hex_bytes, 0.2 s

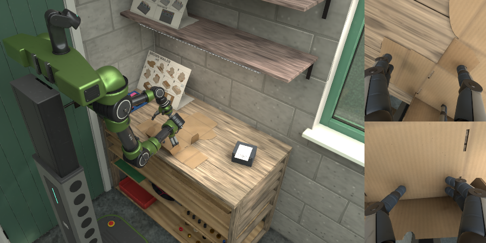R -80 1395 1518, 1 100 0, 70 -1 -72, 80, tips 0 -49 145, 12 48 147, -12 48 146. L -120 1369 1711, -14 98 16, 90 19 -38, 126, tips 0 76 146, 12 -74 147, -12 -74 147. Camera 2274, 0 62 78, 100 0 0

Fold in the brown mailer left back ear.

8007FF80080080080061A8008008008008008008008008008776E0743800800800000800800800800800800800800800
